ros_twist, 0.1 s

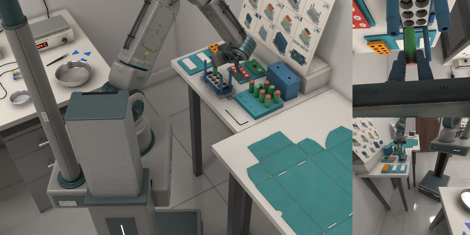R 466 -291 899, 61 36 -70, -51 86 0, 17. Base. Camera -835 -232 1899, 71 6 -70, 2 -100 -6

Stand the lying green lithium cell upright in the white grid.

twist: {linear: {x: 0.002, y: 0.004, z: -0.016}, angular: {x: 0.00, y: 0.00, z: 0.00}}
gripper: {position: 0.000}
cmd_vel: {linear: {x: 0.000, y: 0.000}, angular: {z: 0.00}}
